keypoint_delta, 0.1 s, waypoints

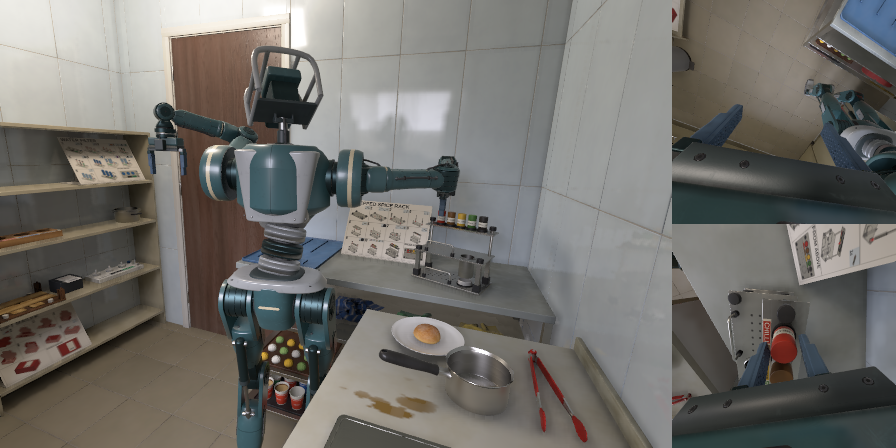R 464 245 1401, 0 100 1, 40 -1 92, 41. L -615 94 1233, 0 100 0, 99 0 -13, 110. Base. Camera 519, 1 22 98, 100 -3 0

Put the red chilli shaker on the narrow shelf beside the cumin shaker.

R499494500502500500501500500 L500500500 B500500500
